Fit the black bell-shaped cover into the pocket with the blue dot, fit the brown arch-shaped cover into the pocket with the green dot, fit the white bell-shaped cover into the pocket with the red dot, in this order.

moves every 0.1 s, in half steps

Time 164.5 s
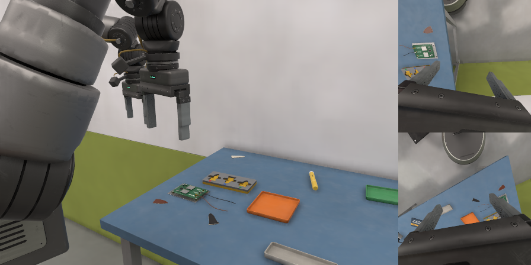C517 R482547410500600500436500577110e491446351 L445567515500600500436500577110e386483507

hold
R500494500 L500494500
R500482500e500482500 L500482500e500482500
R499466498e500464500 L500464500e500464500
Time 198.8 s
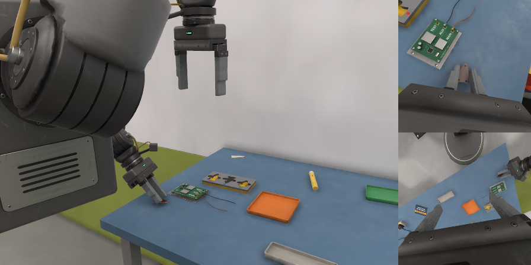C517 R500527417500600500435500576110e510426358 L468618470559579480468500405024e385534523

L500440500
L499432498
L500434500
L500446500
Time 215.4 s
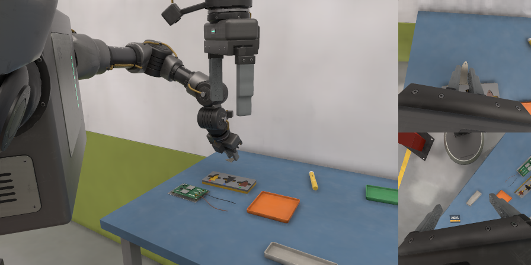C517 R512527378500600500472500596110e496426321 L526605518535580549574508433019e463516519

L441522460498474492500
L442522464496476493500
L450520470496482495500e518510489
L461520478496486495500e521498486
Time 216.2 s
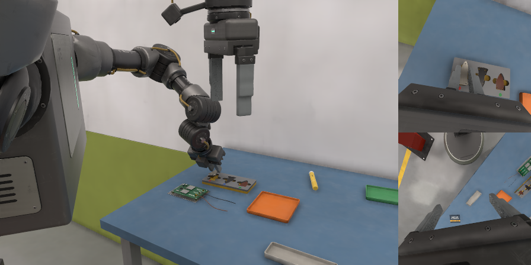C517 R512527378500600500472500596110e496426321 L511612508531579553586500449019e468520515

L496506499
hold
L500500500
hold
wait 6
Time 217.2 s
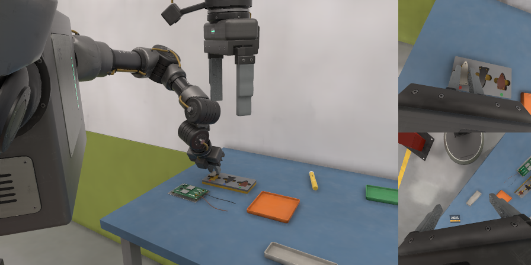C517 R511527379500600500472500596110e496426321 L510613508531579553586500450019e468520515

hold
L498508501
L496514501
L496516501
L498514501
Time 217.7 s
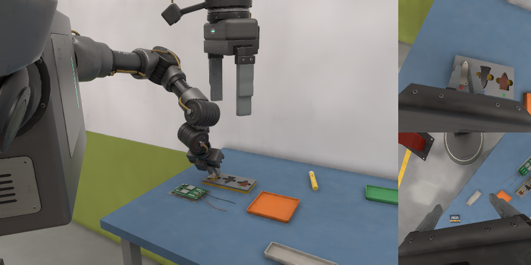C517 R511527379500600500472500596110e496426321 L510615508531579553586500450019e468522515

L499512498
L499510498
L499510498
L500510500
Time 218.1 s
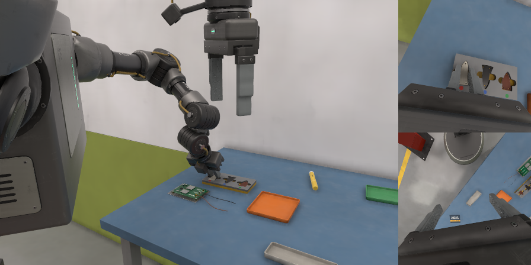C517 R511527378500600500472500596110e496426321 L510617508531579553586500450019e468523515

hold
hold
hold
L500500500500500500503
hold
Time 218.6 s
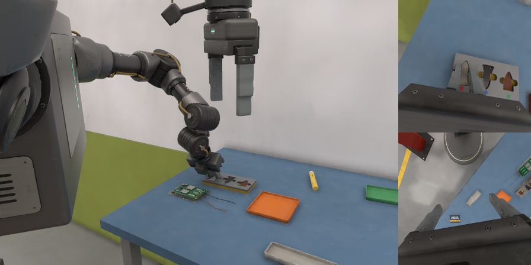C517 R511527378500600500472500596110e496426321 L510618508531579553586500450022e468524515

L500494500
L500484500
L500476500
L500472500
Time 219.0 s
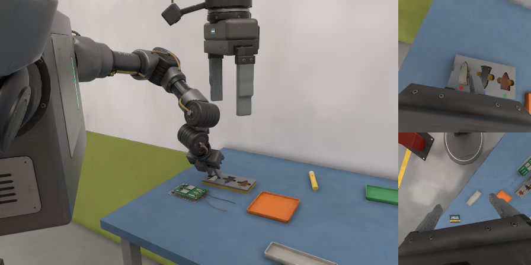C517 R511527379500600500472500596110e496426321 L510615508531579553586500450022e468522515

L500478500
L500488500
hold
hold
hold
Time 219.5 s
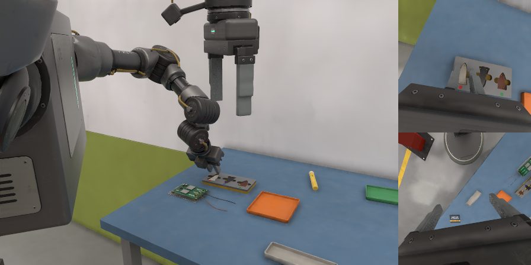C517 R511527379500600500472500596110e496426321 L510613508531579553586500450022e468520515

L500488500500500500540e507482496
L499474498500500500540e513466494
L499450498500500500540e513446494
L500428500500500500540e515420494
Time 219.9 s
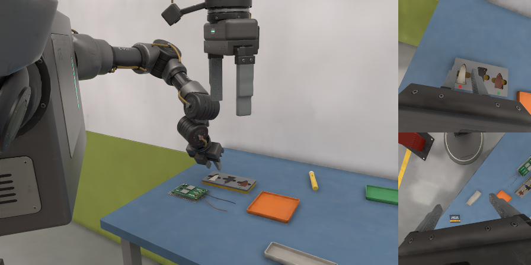C517 R511527379500600500472500596110e496426321 L510608508531579553586499450039e469514515

L500410500500498500540e515400488
L500406500501498502540e507400488
L500408500501500502540e500402485
L500416500501500502528e494414487
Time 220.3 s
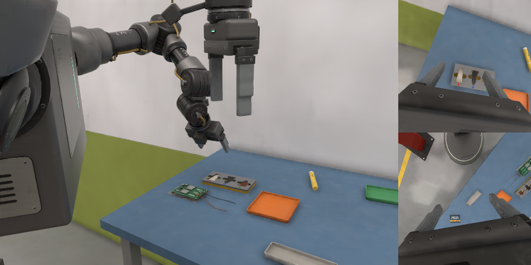C517 R511527378500600500472500596110e496426321 L510590508531579553586500450096e471495513

L500436500e492440492
L500460500e491466498
L500482500
L500494500
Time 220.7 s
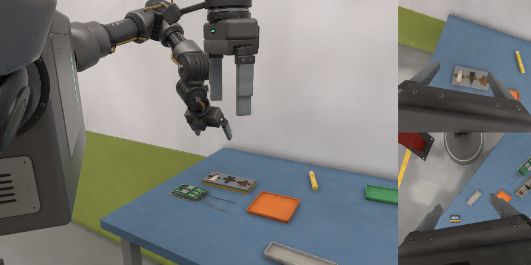C517 R511527378500600500472500596110e496426321 L510580508531579553587500450110e469486512

hold
hold
hold
hold
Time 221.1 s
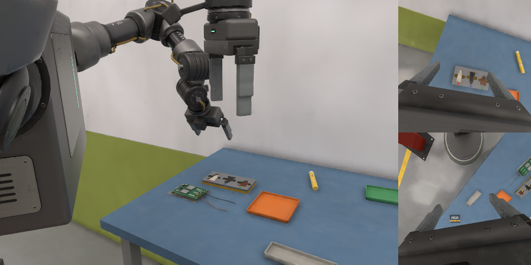C517 R511527379500600500472500596110e496426321 L510580508531579553587500450110e469486512

hold
hold
hold
hold
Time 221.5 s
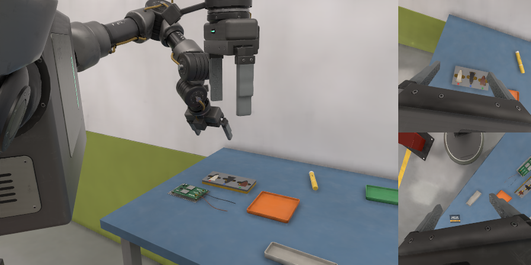C517 R511527379500600500472500596110e496426321 L510580508531579553587500450110e469486512

done
